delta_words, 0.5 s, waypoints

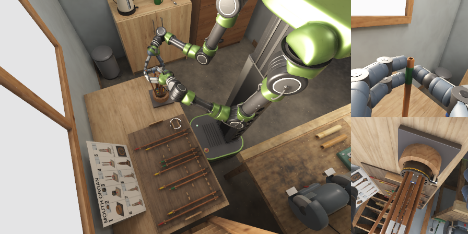R -153 974 872, 1 73 -68, 82 39 43, 126, tips 0 -75 146, 12 74 147, -12 74 147. L -161 786 672, -90 13 41, 41 -4 91, 4, tips 0 11 145, 12 -10 146, -12 -10 146. Base. Camera 1911, 0 90 45, 100 0 0

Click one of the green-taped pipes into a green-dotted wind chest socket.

R right 0t500501500i500500500m500500500 L right 14 down 3 away 33 tipaway 1 cw 3 tipleft 6 close 4t500487494i500511496m500510496 B500500500
